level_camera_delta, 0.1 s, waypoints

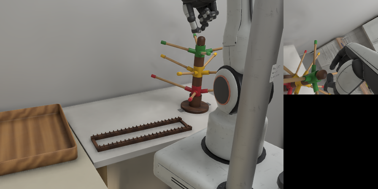R 253 274 1271, 33 94 -10, 60 -13 79, 4, tips 24 48 154, 25 85 157, 9 62 105, -14 57 94, -30 55 85. Base. Camera 617, 1 40 92, 100 -2 0

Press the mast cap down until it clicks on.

R501497499506513513501t500500500i500500500m500500500r500500500l500499500 B499500500
